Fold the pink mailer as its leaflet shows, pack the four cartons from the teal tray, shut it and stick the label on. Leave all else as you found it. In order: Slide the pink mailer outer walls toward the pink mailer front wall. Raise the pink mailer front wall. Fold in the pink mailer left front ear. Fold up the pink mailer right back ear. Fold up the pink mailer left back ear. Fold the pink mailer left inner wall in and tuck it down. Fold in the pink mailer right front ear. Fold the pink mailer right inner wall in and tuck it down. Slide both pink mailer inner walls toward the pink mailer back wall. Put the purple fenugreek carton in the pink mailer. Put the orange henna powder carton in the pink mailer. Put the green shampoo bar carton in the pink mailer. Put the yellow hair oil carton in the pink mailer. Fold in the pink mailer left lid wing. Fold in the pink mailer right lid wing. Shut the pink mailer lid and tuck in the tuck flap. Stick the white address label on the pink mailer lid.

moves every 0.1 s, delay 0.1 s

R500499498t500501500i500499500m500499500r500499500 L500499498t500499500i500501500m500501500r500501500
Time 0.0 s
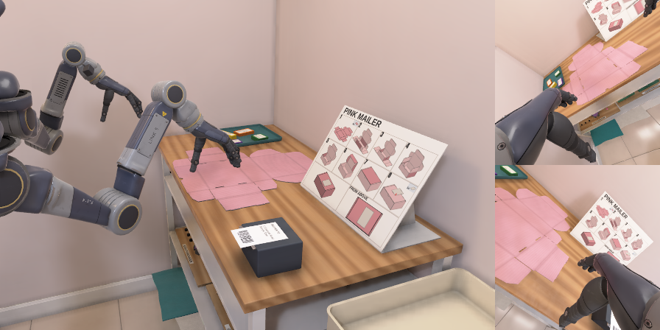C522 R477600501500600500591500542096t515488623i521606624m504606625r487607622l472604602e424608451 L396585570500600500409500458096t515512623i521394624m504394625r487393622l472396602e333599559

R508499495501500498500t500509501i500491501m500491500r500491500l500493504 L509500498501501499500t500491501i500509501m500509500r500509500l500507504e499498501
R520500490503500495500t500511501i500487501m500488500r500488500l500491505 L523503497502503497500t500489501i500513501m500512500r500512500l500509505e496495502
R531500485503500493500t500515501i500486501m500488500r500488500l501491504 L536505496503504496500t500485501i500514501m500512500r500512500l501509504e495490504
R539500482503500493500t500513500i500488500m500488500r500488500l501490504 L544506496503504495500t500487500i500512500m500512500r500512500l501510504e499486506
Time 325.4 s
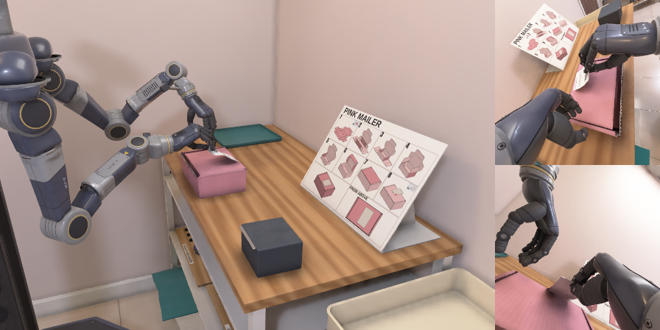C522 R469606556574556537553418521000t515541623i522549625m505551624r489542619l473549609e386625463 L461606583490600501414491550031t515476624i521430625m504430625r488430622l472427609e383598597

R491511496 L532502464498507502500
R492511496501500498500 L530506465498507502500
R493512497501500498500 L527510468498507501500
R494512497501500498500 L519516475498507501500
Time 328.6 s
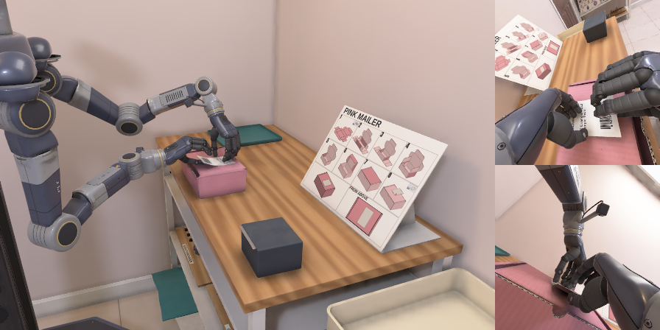C522 R464613554577552538548414519023t514526625i521564626m504564625r488565621l472567609e382626458 L478617563487599499424491565031t515476624i521430626m504432625r487430621l472427609e396592589

R490496496
R485494494t501501500 Lm499486504
R480493493t501501499
R480492489
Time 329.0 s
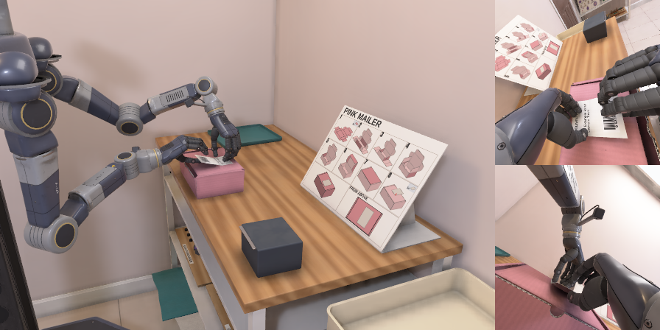C522 R459612553577551539548414519022t515528625i521564626m504564625r488565621l472567609e380626455 L478617563487599499424491565032t515476624i521430625m504428625r487430621l472427609e396592589

R483491481t500500499
R490491474498500503500 L498504501
R498490470493499509500 L499497500
R503487465490498514500 L495492498m499493503
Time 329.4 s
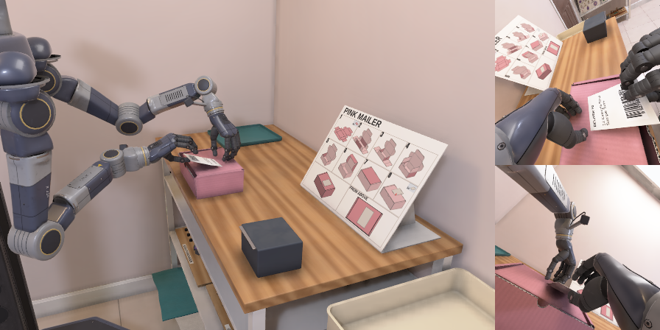C522 R454608542573558536553419523022t516528624i521564626m504564625r488565621l472567609e375625448 L478616564486599499424490565035t515476624i521430626m504424627r487430621l472427609e396592589

R504485458489498515500 L487487495m499496502
R505486453489498514500 L481489493m500507499
R508487452489497514500t499499500 L479497492m501510497
R511489455489497515500 L484505493
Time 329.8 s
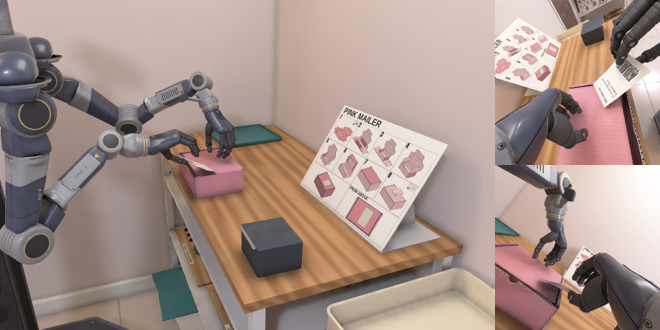C522 R457603522556578527569437537022t515527624i521564626m504564625r488565621l472567609e371625447 L471613561486599499424490565034t515477624i521430626m503425628r487430621l472427609e393595590

R514491459489497515500 L493511497
R515494464489497514500 L498514500m500502499
R513495471489497514500 L499513501
R508496481492498512500 L499505500
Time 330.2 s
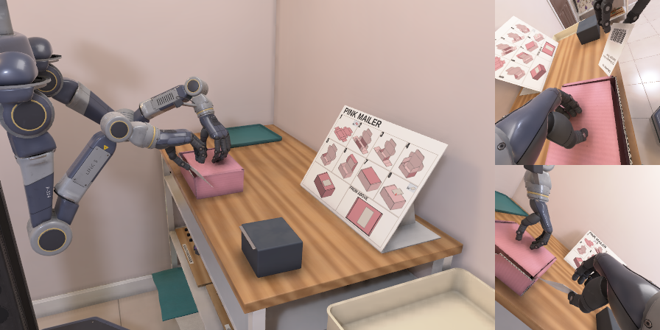C522 R463600505537592516578460548023t515527624i521564626m504564625r488565621l472567609e384625461 L469617560486599499424490565031t515477624i521430626m504431624r487430621l472427609e391598589

R503498492496499506500t500500501 L498496501
L493489499m500499501
L486485495
Rt500501500 L481489492
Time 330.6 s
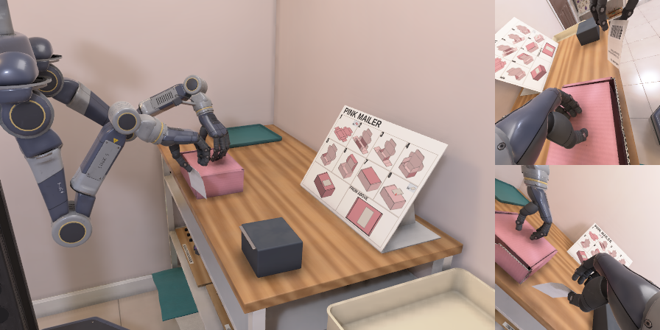C522 R464600503531594513580467550023t515527625i521564626m504564625r488565621l472567609e390625465 L467614560485599499424489565032t515477625i521430626m504430625r487430621l472427609e390598589

L480497491
L484505493
R499500500 L492511497
L498514500
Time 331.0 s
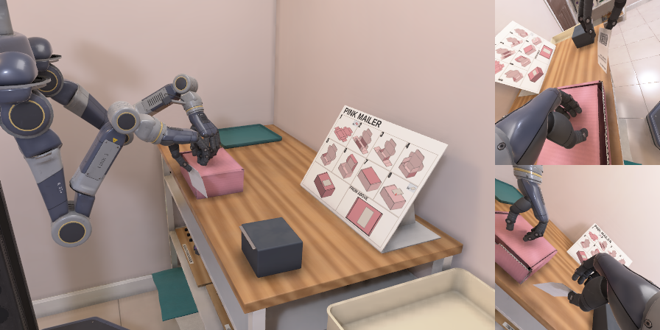C522 R464600503532594513580466550022t515527625i521564626m504564625r488565621l472567609e390625465 L460615557485599499424489564032t515477625i521430626m504430625r487430621l472427609e386602588

L500513500
Rt500500499 L499509499
L498507500
Lr501499500
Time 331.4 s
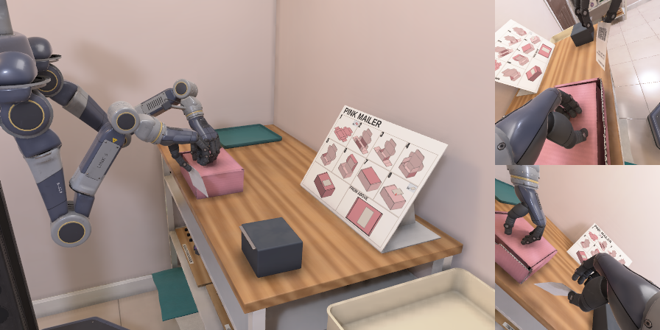C522 R463600503532594513580466550022t515527624i521564626m504564625r488565621l472567609e389625464 L461618557487599499424491564030t515477625i521431625m504432624r487431621l472427609e385604588

Lm500497502
Li501499500r501498501
Lm499496503r500498501
hold
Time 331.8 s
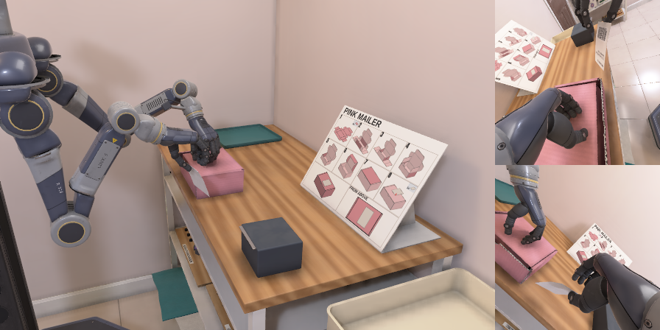C522 R463600503532594513580466550022t515527624i521564626m504564625r488565621l472567609e389625464 L461618557487599498424491565030t515477625i521431625m504432624r488430621l472427609e385604588

Rt500496501i500504500m500504500r500503500l500503500 L498506500t500502500i500496500m499493503r499495501l500497500
Rt500486500i500512500m500512500r500512500l500512500 L498498500t500511500i500488500m499482503r500486500l501491500
Rt501475500i500520500m500517500r500516500l499520500 L498487501t500515500i500483500m500475502r500483501l501488500
Rt501474498m500517500r500514500l501515500 L497480502500495498500i500488500m500476501r500484499
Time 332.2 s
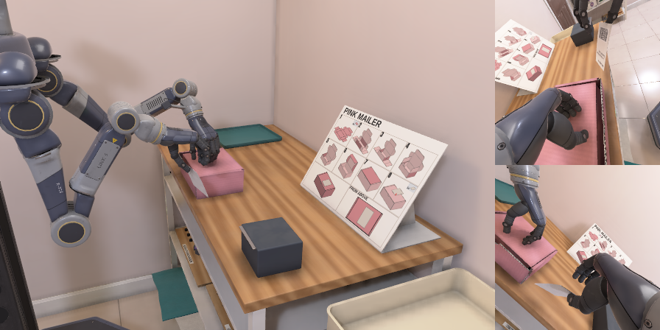C522 R464600503532594513580466550045t515515624i521575626m504575625r488575622l472579610e390625465 L461616557486599499424490565051t515485625i521420625m503417627r488419622l473419609e386603588

Rt501480498r500511500 L494478505500489494500m501492499r500494500e493501505
Rt500489498r500506500l501503499 L489478510501486492500m500504499r500499500l500498500
Rt502496500 L484478514501485492500m500507499r500502500l500498500
Rt501501500 L480480518501485493500l500498500
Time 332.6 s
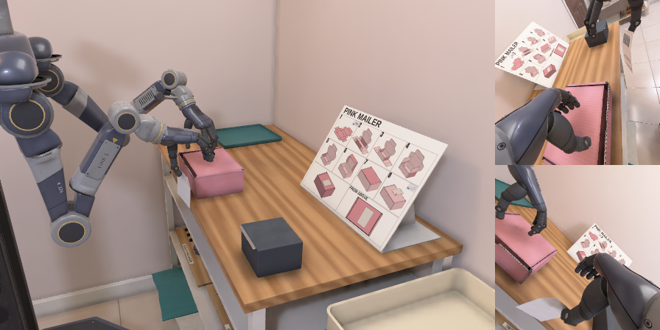C522 R463600503532594513580466550075t516495623i521585626m504585625r488586622l473588609e389624464 L457606561497600498412498548064t515492624i521414625m504412625r488413622l473414609e381605590

Rt500504501 L477484520501485493500m500502500l500498500
Rt498506501 L474488521501486492500
Rt498506501 L473491521501486492500
Rt499506501 L473494521501486493500
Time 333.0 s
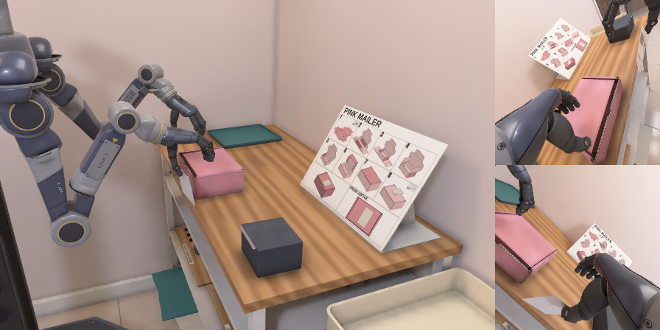C522 R464600503532594513580466550069t515501624i521585626m504585625r488586622l473588609e389624464 L447600571510600500404509527063t515492624i521414625m504414625r488414622l473412609e370611589

Rt499505500 L472497521501486493500
Rt499505500 L472499521501485493500
L473499521501485493500
L475500519501486492500
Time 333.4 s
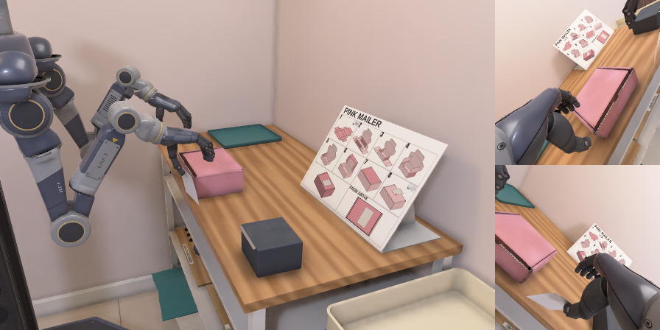C522 R463600503532594513580466550063t514507624i521585626m504585625r488586622l473588609e389624464 L435600581521598504402520505063t515492624i521414625m504414625r488414622l473412609e358619582

L478501516502486492500
Rt500501500 L482501512502487493500
L486501508501488494500
L491501505500491496500
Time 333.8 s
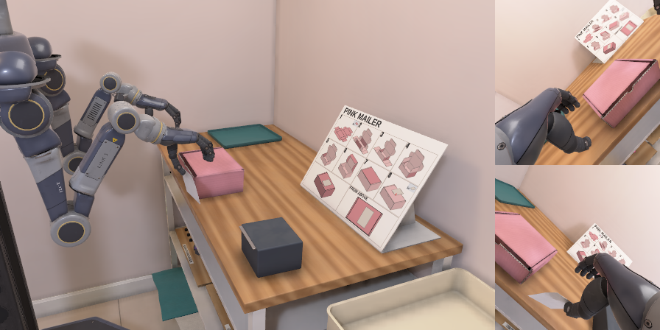C522 R463600503532594513580466550062t514508624i521585626m504585625r488586622l473588609e389624464 L427600587530595511406532486063t515492624i521414625m504414625r488414622l473412609e348624569

Rt501500501 L495501503500495498500
hold
Rt501499501
L499499499
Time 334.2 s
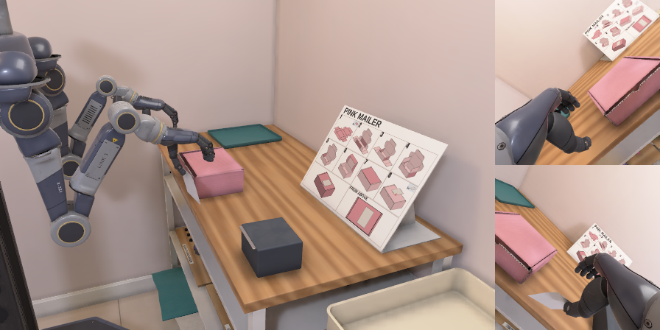C522 R464600503532594513580466550063t515507625i521585626m504585625r488586622l473588609e389624464 L426600588531594512407533482063t515492624i521414625m504414625r488414622l473412609e346625566

Rt500499500
Rt500499499
hold
hold
